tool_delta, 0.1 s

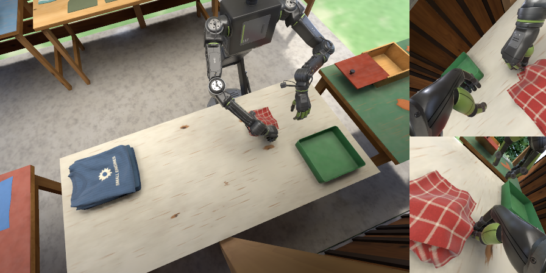R 327 1119 532, 0 100 0, 95 0 30, 0, tips 14 39 125, 20 52 126, 4 49 126, -13 47 122, -28 49 109. L 466 1007 614, 0 100 0, -18 1 98, 38, tips 15 -20 125, 21 -73 126, 4 -73 125, -12 -73 122, -27 -76 109. Base. Camera 1138, -4 90 43, 100 4 0

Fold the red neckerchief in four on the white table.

R500498497500500500500t503519493i500488495m501493496r500500500l500501500 L500500500500500500501t500500500i500500500m500500500r500500500l500501500
